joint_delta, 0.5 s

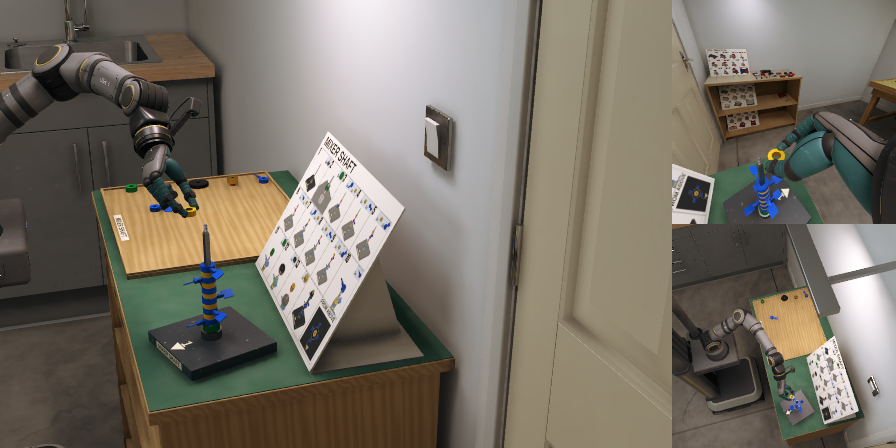R joints -13 57 -86 88 34 37 85, 426 -443 244, 50 -45 -74, -67 -74 0, 8, tips 14 24 105, 13 53 106, 5 37 57. Torso joints 506. Base. Camera 212 -1771 760, 30 87 -38, 94 -33 0

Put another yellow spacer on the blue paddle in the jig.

R560543541437515499527492t500506498i501494499m500500500 B500500500
